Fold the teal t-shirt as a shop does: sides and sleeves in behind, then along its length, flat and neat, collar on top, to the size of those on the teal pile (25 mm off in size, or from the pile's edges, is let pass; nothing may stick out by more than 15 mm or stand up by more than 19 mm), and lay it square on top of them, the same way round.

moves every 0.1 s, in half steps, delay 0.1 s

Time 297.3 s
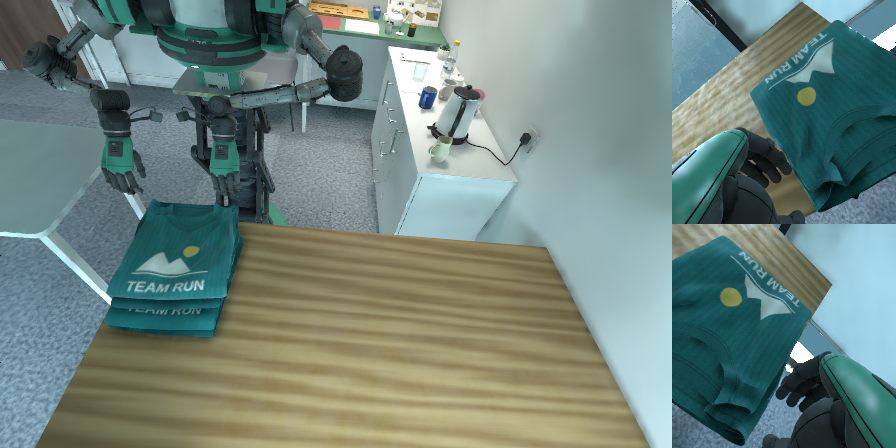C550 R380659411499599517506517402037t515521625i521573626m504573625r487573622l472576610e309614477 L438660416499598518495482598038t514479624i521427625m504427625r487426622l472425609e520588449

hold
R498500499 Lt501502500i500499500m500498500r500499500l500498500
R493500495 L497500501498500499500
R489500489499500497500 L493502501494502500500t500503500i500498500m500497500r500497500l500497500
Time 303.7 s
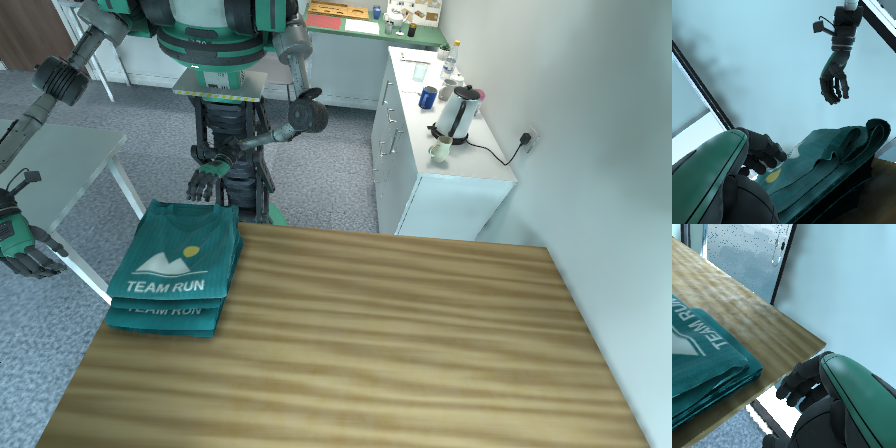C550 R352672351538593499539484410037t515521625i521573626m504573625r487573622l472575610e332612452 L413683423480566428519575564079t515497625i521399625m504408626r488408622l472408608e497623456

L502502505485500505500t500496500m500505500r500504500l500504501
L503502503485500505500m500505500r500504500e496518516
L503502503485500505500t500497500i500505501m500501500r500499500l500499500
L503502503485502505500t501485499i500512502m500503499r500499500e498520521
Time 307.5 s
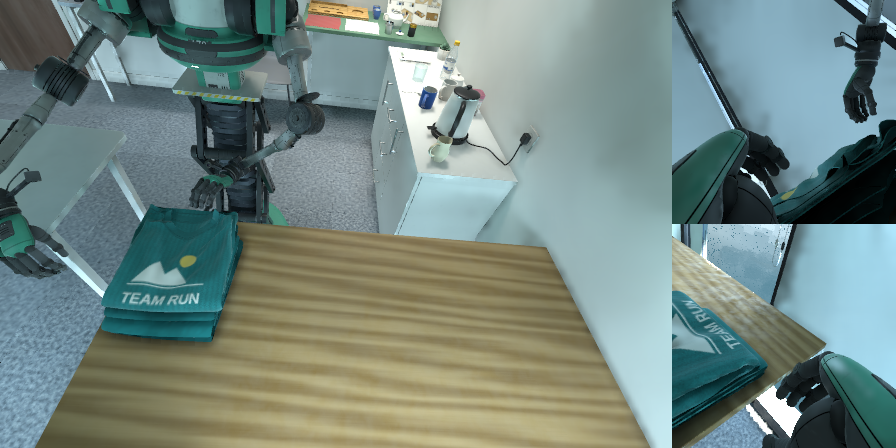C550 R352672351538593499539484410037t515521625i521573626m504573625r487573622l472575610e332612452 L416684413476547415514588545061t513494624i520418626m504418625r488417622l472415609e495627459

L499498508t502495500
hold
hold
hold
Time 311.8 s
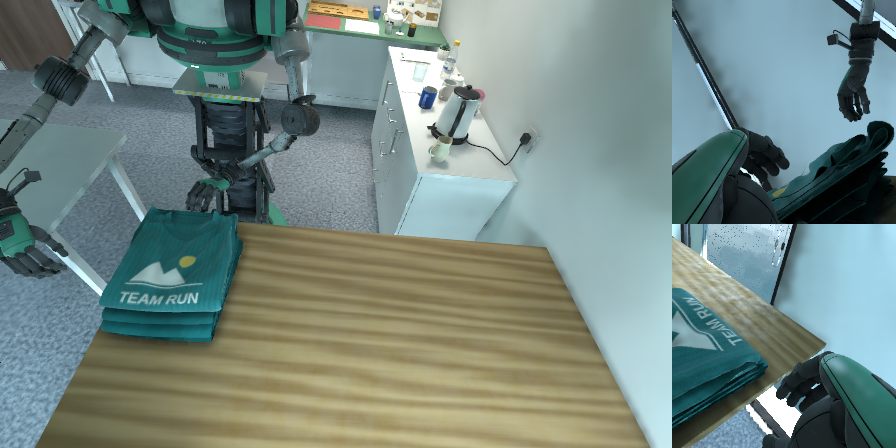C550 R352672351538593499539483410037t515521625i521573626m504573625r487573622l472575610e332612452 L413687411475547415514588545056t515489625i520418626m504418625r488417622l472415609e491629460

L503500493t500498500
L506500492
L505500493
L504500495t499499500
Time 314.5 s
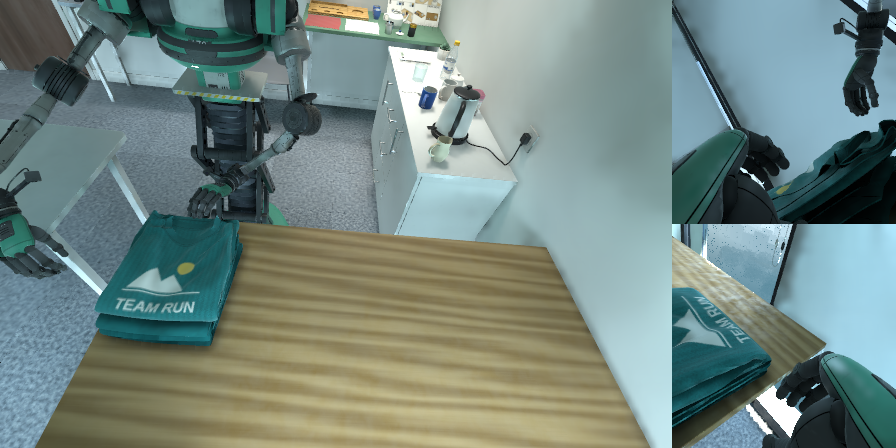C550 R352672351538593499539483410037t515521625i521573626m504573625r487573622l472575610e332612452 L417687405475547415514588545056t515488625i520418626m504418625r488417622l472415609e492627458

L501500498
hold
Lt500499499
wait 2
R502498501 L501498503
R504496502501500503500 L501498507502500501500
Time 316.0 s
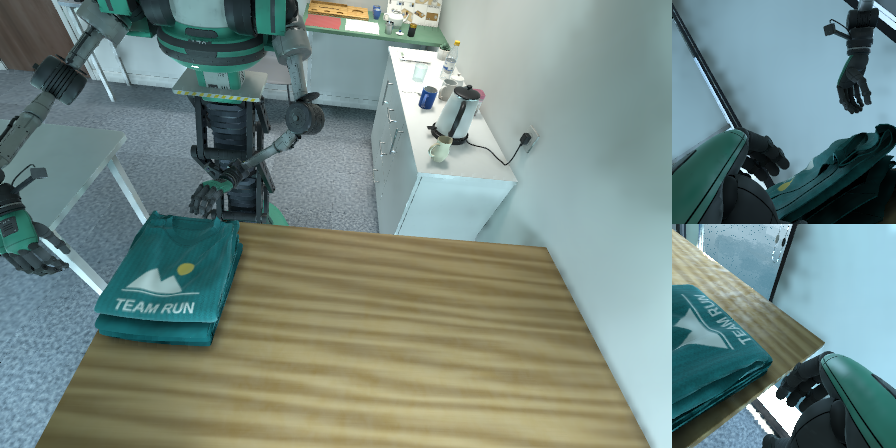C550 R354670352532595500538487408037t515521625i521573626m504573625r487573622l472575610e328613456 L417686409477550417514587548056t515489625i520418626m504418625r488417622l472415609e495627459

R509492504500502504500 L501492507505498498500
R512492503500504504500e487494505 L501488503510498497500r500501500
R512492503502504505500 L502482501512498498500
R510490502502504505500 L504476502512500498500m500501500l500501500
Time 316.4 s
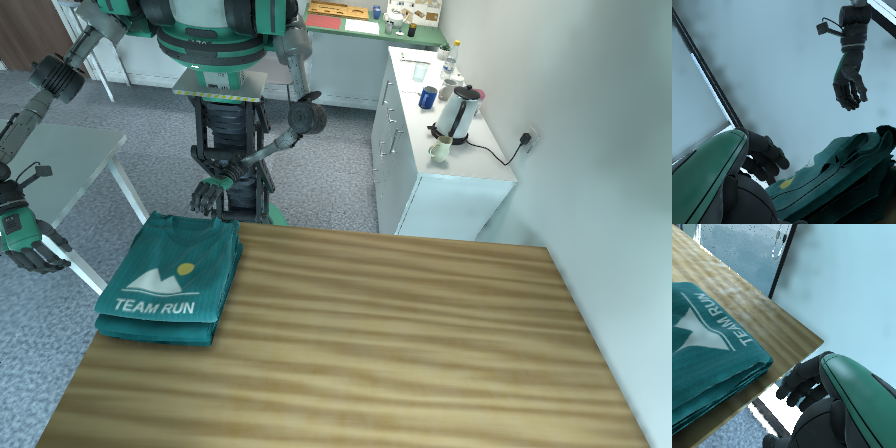C550 R356668352529596500536489407037t515521625i521573626m504573625r487573622l472575610e326612457 L418684410479555419514584553056t515489625i520418626m504418625r488417622l472415609e498625458

R514492503502502505500 L506468502512500496500t500497500i500502500r500501500
R514492503501502507500 L506460500512498496500t500500499i501500500l500501500e528472485
R514492503501502507500 L507454499514498497500t500498500i500501500r500501500
R513494505501504507500 L507454499514498497500i500501500m500501500l500501500
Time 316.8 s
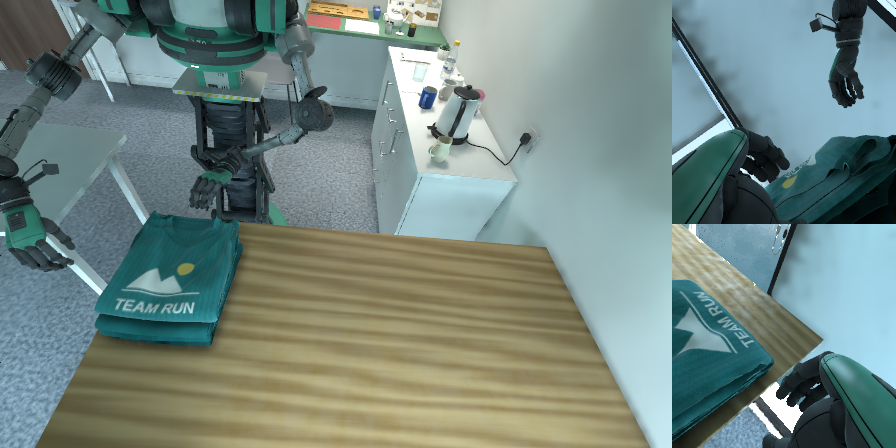C550 R359666353525597501535492407037t515521625i521573626m504573625r487573622l472575610e324611457 L419678411481562424516578560054t515488624i521419626m504419625r488418622l472416609e504620456

R514494503502504505500 L510454497514498497500t500496500i500502500r500502500
R516494504502504505500 L510458497513498495500t499500500i500501500r500501500l500501500
R516494504504504506500 L510464496513498495500t500496500i500502500m500501500r500502500l500501500
R516494504504504506500 L512472496515498495500t500499500l500501500
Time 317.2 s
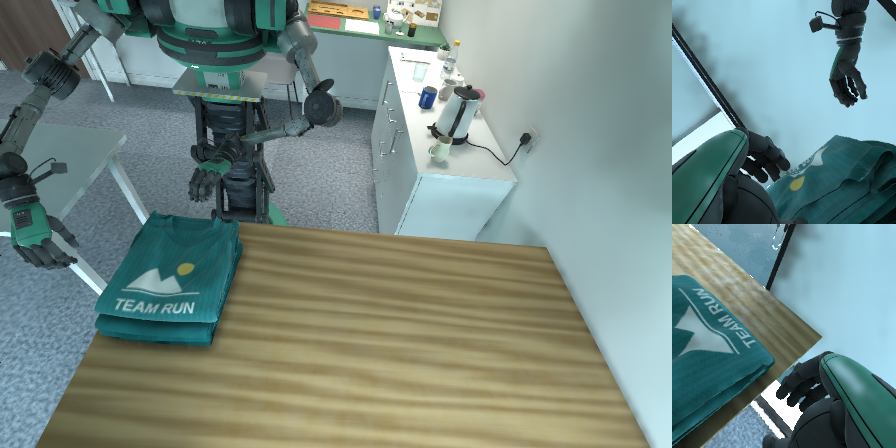C550 R362666354521598502533495406037t515521625i521573626m504573625r487573622l472575610e324611457 L421669411483570431517571568051t515486625i521420626m504419625r488419622l472417609e510614455

R516496504504506506500 L513480495517498496500t500497500e518472492
R520496504502506505500 L511488494519498497500t500500499m500501500r500501500l500501500
R518494503502504505500 L512492487521498496500t500501500m500502500l500501500
R520494504502504505500t500501500i500499500m500499500r500499500 L514494482523498496500t500501500i500501500m500501500r500501500l500502500
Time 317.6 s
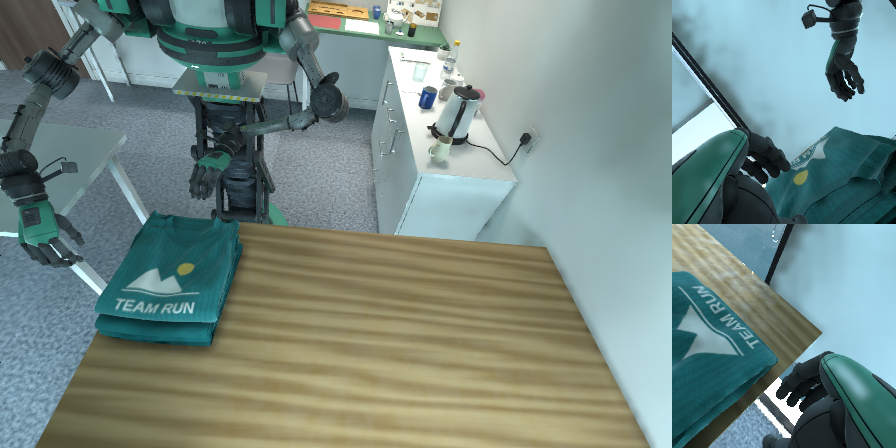C550 R365665355517598503529498404037t515521625i521573626m504573625r487573622l472575610e324610456 L423666410486579440518562577048t515483624i521422626m504420625r488420622l472418609e513609454

R519496506503504508500 L514492476524498495500t500498500i500502500r500501500
R519496506503504508500 L515494474522498494500t500499500m500501500
R518496503504506506500 L515494469521498496500t500497500i500502500r500502500
R520496504502506505500 L516494466521498496500t499500500r500501500l500501500
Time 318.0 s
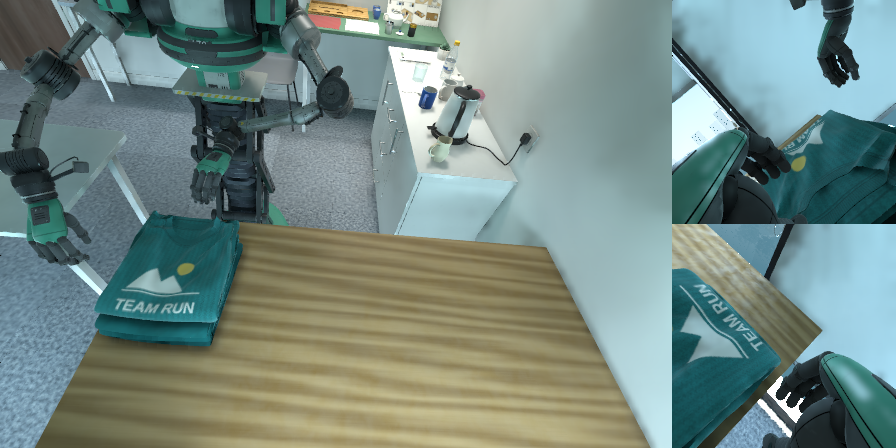C550 R368664356513599505526502403036t515521625i521572626m504572625r487573622l472575610e325610455 L426665406490588453519548586046t515483624i521423626m504422625r488421622l472420609e516604453

R520496504502504505500 L516494461522498494500t500498500i500502500r500502500
R519496506504504506500 L517494459522498494500t500499500i500501500m500501500l500502500e503466486
R519496506504504506500 L517496457521498496500t500498500i500502500e500466485
R522496505502504505500 L517494453521498496500t500499500i500501500r500502500
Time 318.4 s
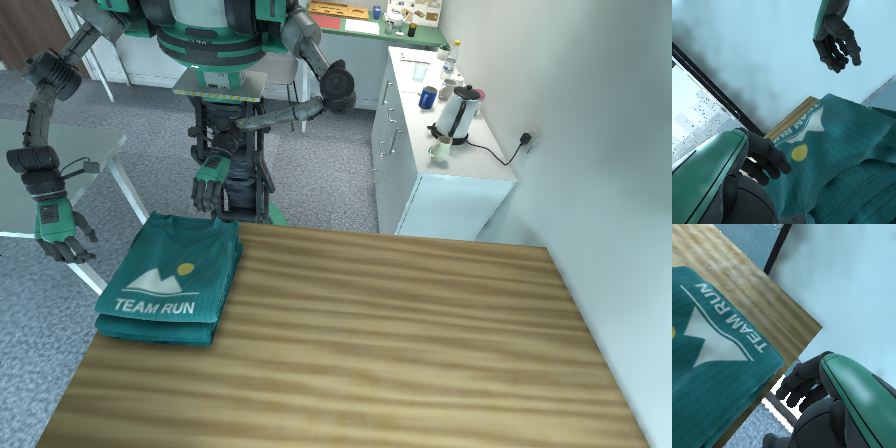C550 R372663357509599507522505403036t515522625i521572626m504572625r487573622l472575610e327610454 L429665398493594467519533592043t515482624i521425626m504423625r488423622l472422609e517597450

R522498505502504505500 L518496451521498496500t500498500i500502500
R520498504502504505500 L518496451519498495500t500499500i500501500m500501500l500501500
R519498506502504505500 L519498449519498497500t500498500
R520498504502504505500 L517496449519498497500t500499500r500501500l500502500
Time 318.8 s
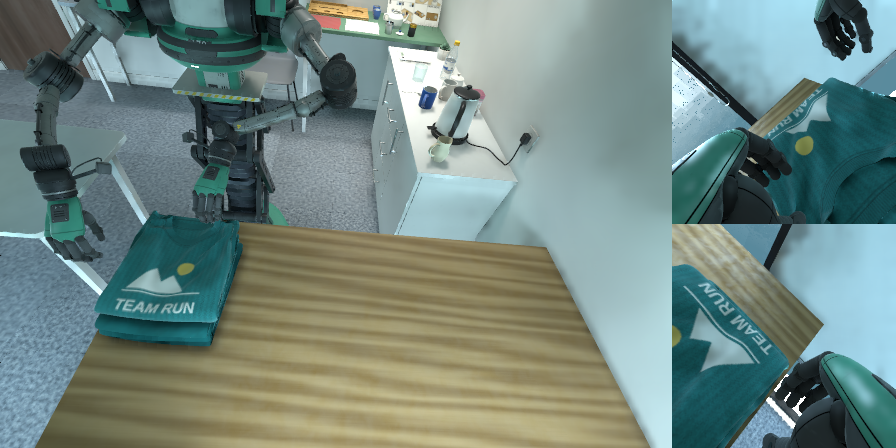C550 R376663358506599509520507402036t515522625i521572626m504572625r487573622l472575610e329610453 L433664389496598481519519596040t515480624i521427626m504424625r488425622l472423609e516592448

R520498504504504506500 L517496449517498496500t500499500i500501500
R518498503 L517498449517498496500m500501500r500502500
R519498506503504503500 L519498449517498496500t500499500m499500500e480480481
R517498505502504505500 L518498451517498496500t500494499i500504499m500501500l501501500e476478479
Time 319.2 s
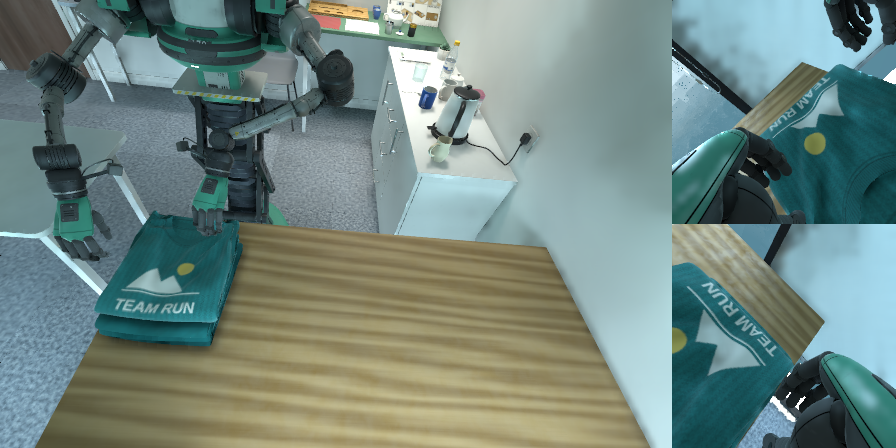C550 R380663359503599511517510402036t515522625i521572626m504572625r487573622l472575610e332610451 L437664379498600494518506598038t515479624i521427626m504424625r488426622l472424609e513589444

R517498505502504505500 L518498451515498495500t500499500i501500500m500503500
R516498504 L515498452512498496500t500496500i500503500m500501500r500501500l500501500
R516500504503502503500 L514498456512498496500t500502500i500498500m500503500
R514500503503502503500 L513496458512498498500t500501500i500499500m500501500l500501500
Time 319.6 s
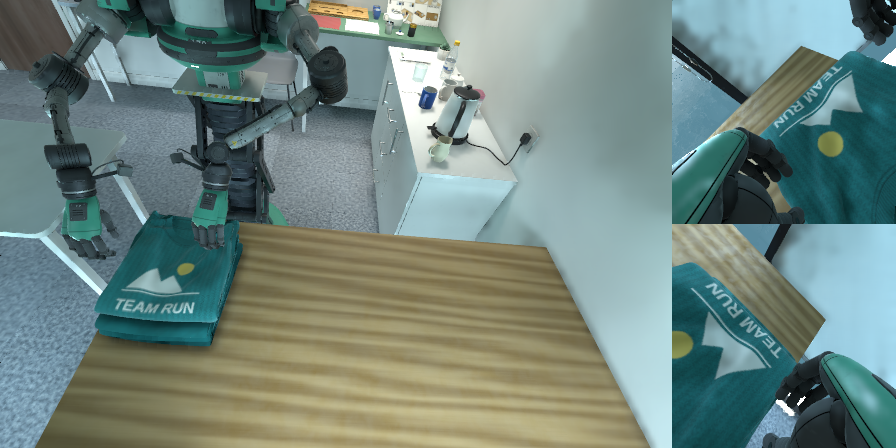C550 R384663360500599512514512402036t515522625i521572626m504572625r487573622l472575610e334610450 L440664370501600505517495598033t515476624i521430626m504426625r488427622l472425609e507586441

R514498502501502503500 L512496460512498498500i500499500m500502500
R512498503501502503500 L513500462510500497500
R510498502501502503500 L510500476505500498500
R504500502 L504500491503500499500
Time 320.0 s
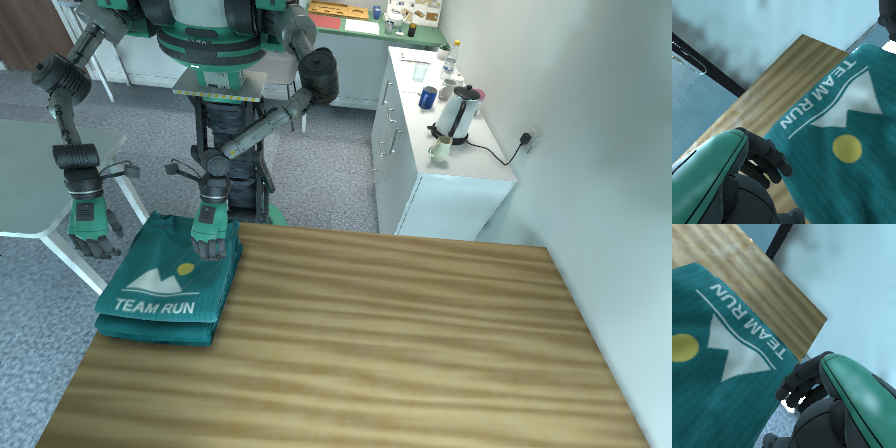C550 R386663360498599514512514402036t515522625i521572626m504572625r487573622l472575610e336610449 L442664362502599513516486598034t515477624i521429625m504428625r488428622l472426609e502587438

hold
L500498500
hold
hold
R500498500
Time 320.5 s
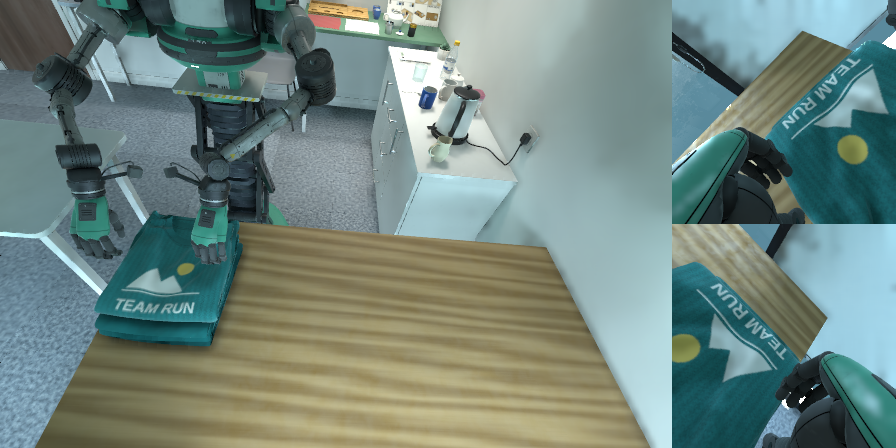C550 R387663360498599514512514402036t515522625i521572626m504572625r487573622l472575610e336610449 L443664361502599514516486598034t515477624i521429625m504428625r488428622l473426609e502587438

hold
Re493502495 Le503500499
Re492506494 Le505504498
Re492514494 Le507512499
R501494498e493516495 L500494500e509512499
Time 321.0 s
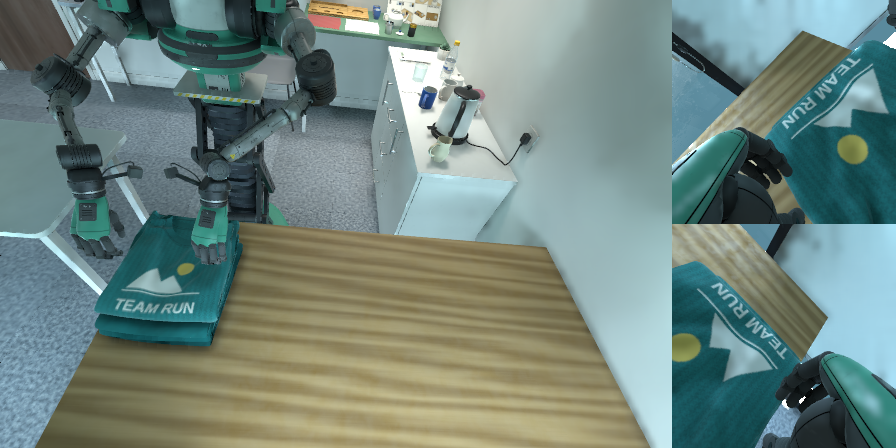C550 R387663360498599514512514402036t515522625i521572626m504572625r487573622l472575610e335611448 L442664362502599514516486598034t515477624i521429625m504428625r488428622l473426609e502588438

Re493520495 Le509514499
Re493524495 Le509518499
Re492526494 Le510520497
Re492528493 Le510522497
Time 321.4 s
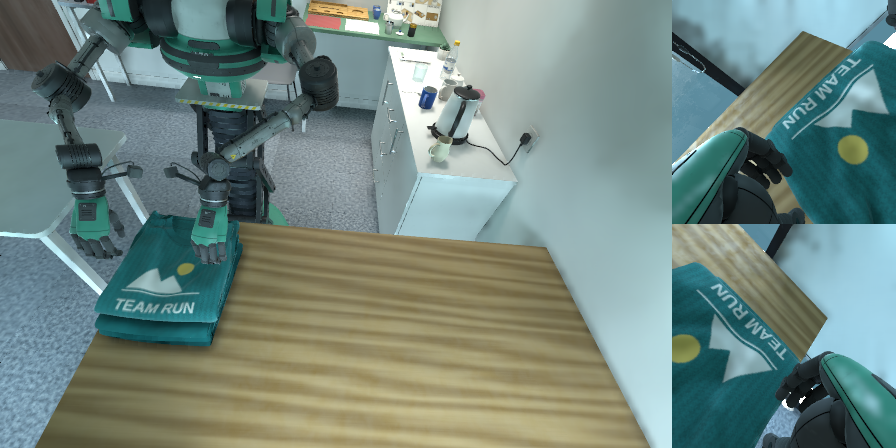C550 R387663360498599513512514402036t515522625i521572626m504572625r487573622l472575610e334615447 L443663362502599514516486598034t515477624i521429625m504428625r488428622l473426609e504591437

Re491530490 Le510524497
Re491530490 Le510524496
R500496500e492532488 Le510526496
Re494532489 Le510528496
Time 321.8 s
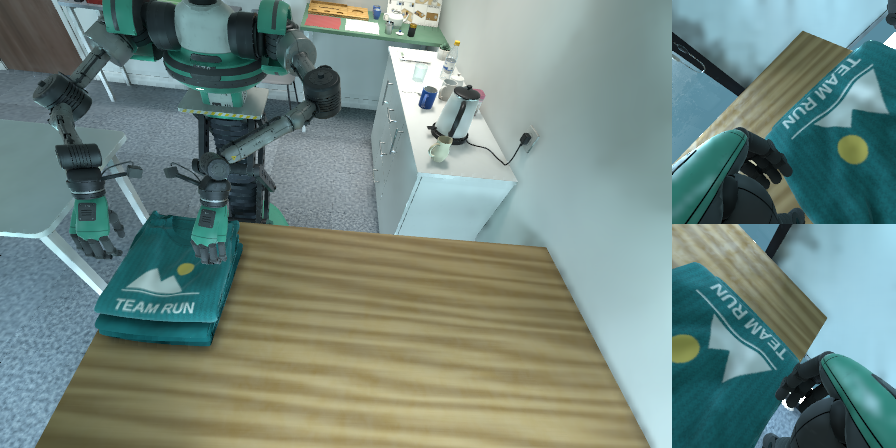C550 R387662360498599513512514402036t515522625i521572626m504572625r487573622l472575610e332622445 L443663362503599514516486598034t515477624i521429625m504428625r488428622l473426609e507596437

Re494530489 L501496498500498500500e510528496
Re495530487 Le509526495
Re495532487 Le509526495
R501498498e495532485 Le509528495
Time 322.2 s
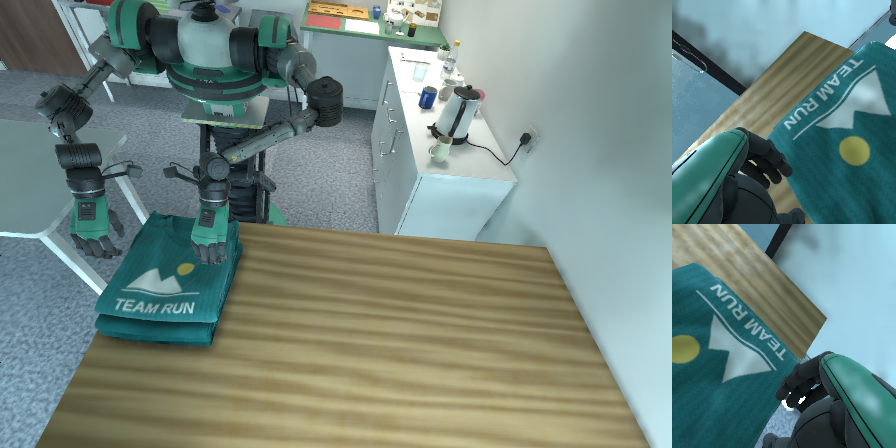C550 R387662361498599513512514402036t515522625i521572626m504572625r487573622l472575610e331628443 L443663362502599514516486598034t515477624i521429625m504428625r488428622l473426609e509602436

Re495532485 L500500500e509530495
Re496532483 Le509530493
Re496534483 Le507530492
Re496534483 Le507530492
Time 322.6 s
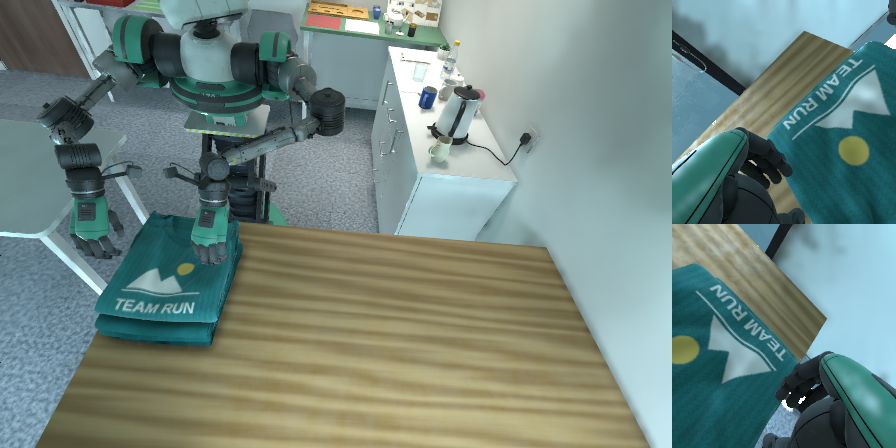C550 R387662360498599513512514402036t515522625i521572626m504572625r487573622l472575610e330635439 L443663362502599514516486598034t515477624i521429625m504428625r488428622l473426609e511608435

R500500500e497532481 Le507532492
Re497532481 Le506532492
Re499530482 L500500500e506528492
Re500524485 Le503522493
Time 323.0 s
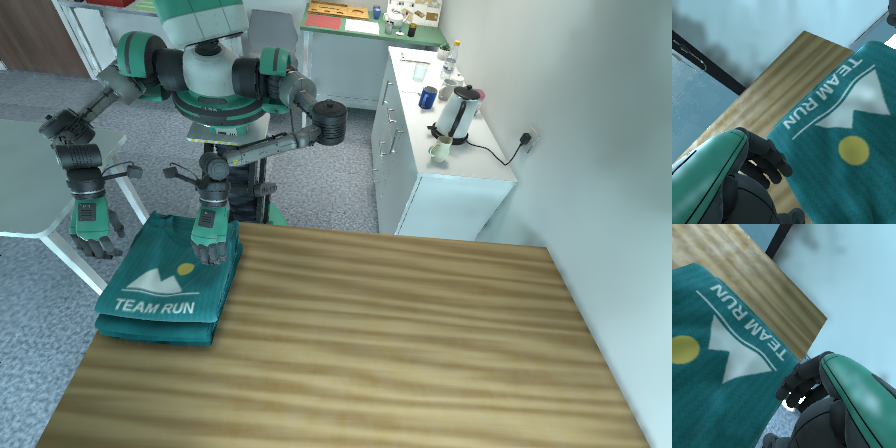C550 R387663360498599513512514402036t515522625i521572626m504572625r487573622l472575610e329642436 L443663362502599514516486598034t515477624i521429625m504428625r488428622l473426609e512614433

Re500518489 L500500500e502518494
R500500500e501516492 Le502516494
R500502500e501514492 L500502500e502514496
Re500510494 Le502510496
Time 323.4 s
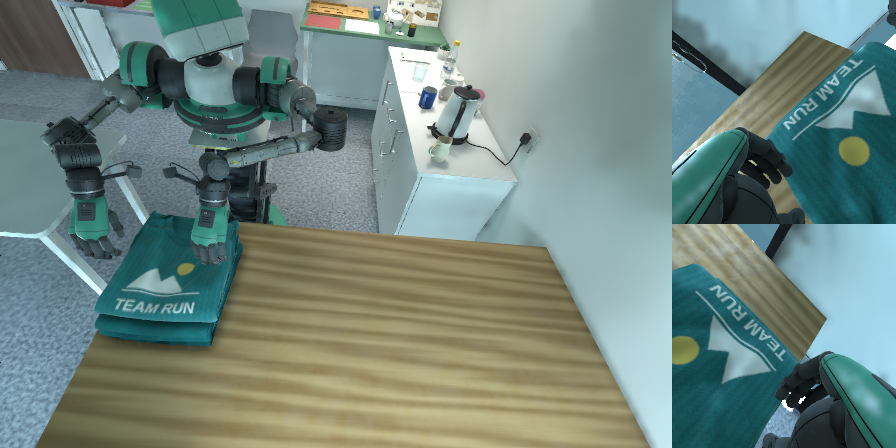C550 R386662360498599513512514402036t515522625i521572626m504572625r487573622l472575610e329645434 L443663362503599514516486598034t515477624i521429625m504428625r488428622l473426609e513618432

hold
hold
hold
hold
